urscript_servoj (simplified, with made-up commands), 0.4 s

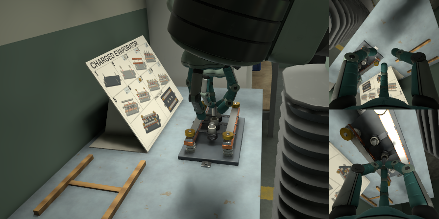R joints 90 19 -83 119 -132 122 118, 392 -39 968, 5 -4 -100, -49 87 -6, 8, tips 0 -13 145, 10 6 145, -10 6 145. L joints 111 46 -92 128 -107 112 122, 372 191 1051, 0 0 -100, 22 98 0, 40, tips 0 28 146, 24 -14 146, -24 -14 147. Torso joints 350. Base. Camera 272 738 1289, 31 -87 -39, -95 -30 -8
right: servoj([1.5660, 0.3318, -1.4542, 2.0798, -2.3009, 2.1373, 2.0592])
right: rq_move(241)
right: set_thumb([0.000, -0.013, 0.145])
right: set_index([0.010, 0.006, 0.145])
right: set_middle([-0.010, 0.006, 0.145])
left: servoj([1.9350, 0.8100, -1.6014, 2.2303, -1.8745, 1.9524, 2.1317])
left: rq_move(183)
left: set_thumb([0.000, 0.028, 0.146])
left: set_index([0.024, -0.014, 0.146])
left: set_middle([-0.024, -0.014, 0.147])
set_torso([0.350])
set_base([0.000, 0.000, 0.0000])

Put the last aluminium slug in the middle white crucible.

right: servoj([1.5604, 0.3381, -1.4563, 2.0880, -2.3058, 2.1322, 2.0607])
right: rq_move(255)
right: set_thumb([0.000, 0.005, 0.135])
right: set_index([-0.010, -0.007, 0.131])
right: set_middle([0.011, -0.007, 0.131])
left: rq_move(184)
left: set_index([0.025, -0.014, 0.146])
set_base([0.000, 0.000, 0.0002])
